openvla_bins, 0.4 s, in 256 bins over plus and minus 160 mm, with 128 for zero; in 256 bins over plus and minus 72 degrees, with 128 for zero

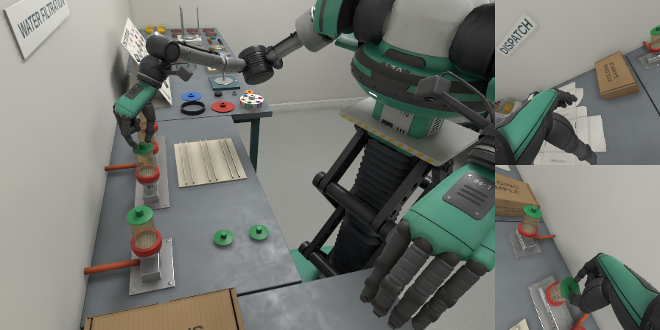R -258 -58 743, -3 80 60, -68 42 -60, 10, tips 14 29 124, 15 65 125, 7 43 69, -10 41 62, -21 40 56. L 180 120 348, -4 80 59, 82 -31 48, 96, tips 15 12 123, 21 -106 124, 4 -106 125, -13 -107 122, -28 -104 102. Camera 585, 3 -80 -60

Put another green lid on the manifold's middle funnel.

155 135 109 128 126 127 38 129 127 128 128 128 128 127 128 130 128 127 129 128 128 129 128 128 128 128 128 128 255 128 128 128 128 128 128 128 128 128 128 128 128 128 128 128
